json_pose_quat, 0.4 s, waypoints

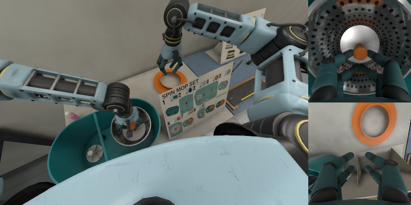R 457 -195 252, 0 -2 -100, 0 -100 2, 24, tips 18 -20 131, 19 20 131, -19 21 131, -19 -21 132. L 286 38 144, 0 0 -100, 3 100 0, 25, tips 18 22 130, 19 -20 130, -19 -6 126, -19 5 126. Base. Camera 116 -19 612, 45 -14 -88, -29 -96 0
{"right": {"position": [0.457, -0.195, 0.252], "rotation": [0.008, 1.000, 0.000, 0.000], "gripper": 0.024, "thumb": [0.018, -0.020, 0.131], "index": [0.019, 0.020, 0.131], "middle": [-0.019, 0.021, 0.131], "ring": [-0.019, -0.021, 0.132]}, "left": {"position": [0.286, 0.038, 0.144], "rotation": [0.002, -0.016, -1.000, -0.002], "gripper": 0.025, "thumb": [0.018, 0.022, 0.130], "index": [0.019, -0.020, 0.130], "middle": [-0.019, -0.006, 0.126], "ring": [-0.019, 0.005, 0.126]}, "base": [0.000, 0.000, 0.000]}

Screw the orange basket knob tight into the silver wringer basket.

{"right": {"middle": [-0.019, 0.020, 0.132], "ring": [-0.019, -0.020, 0.132]}, "left": {"position": [0.286, 0.039, 0.144], "rotation": [0.003, 0.029, -1.000, -0.002], "gripper": 0.029, "thumb": [0.018, 0.025, 0.130], "index": [0.019, -0.023, 0.131], "middle": [-0.019, -0.009, 0.126], "ring": [-0.019, 0.009, 0.126]}}
